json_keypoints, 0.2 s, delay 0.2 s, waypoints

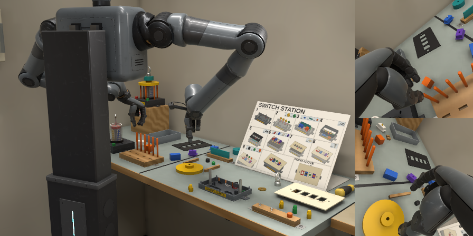R 342 -207 142, 0 0 -100, 93 37 0, 46, tips 16 4 123, 27 88 125, 6 44 75, -13 40 66. L 438 100 155, 0 -1 -100, -93 38 0, 17, tips 17 -30 124, 25 -64 125, 6 -63 125, -13 -40 67. Base. Camera -1151 -834 581, 89 41 -21, 42 -91 -1
{"right": {"points": [341.7, -207.4, 262.2, 311.5, -219.6, 142.1, 372.7, -194.9, 142.4], "thumb": [16.3, 3.5, 123.3], "index": [27.3, 88.3, 125.1], "middle": [5.6, 43.6, 74.8], "ring": [-13.1, 40.2, 66.3]}, "left": {"points": [438.6, 101.0, 274.8, 421.0, 106.8, 154.8, 455.1, 92.9, 154.8], "thumb": [16.9, -30.4, 123.9], "index": [25.0, -64.0, 124.6], "middle": [5.6, -63.4, 124.8], "ring": [-13.1, -40.5, 66.9]}, "base": [0.0, 0.0, 0.000]}

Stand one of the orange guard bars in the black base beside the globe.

{"right": {"points": [340.7, -209.1, 261.5, 310.2, -221.3, 141.4, 371.4, -196.8, 141.5], "thumb": [16.4, 3.6, 123.4], "index": [26.8, 88.0, 125.1], "middle": [5.6, 43.8, 74.5], "ring": [-13.2, 40.2, 66.4]}, "left": {"points": [438.8, 101.2, 274.8, 420.9, 107.2, 154.8, 455.8, 92.7, 154.8], "thumb": [16.9, -29.5, 124.1], "index": [25.0, -64.5, 124.8], "middle": [5.6, -63.9, 125.0], "ring": [-13.1, -40.6, 67.3]}, "base": [-0.2, 0.0, 0.001]}
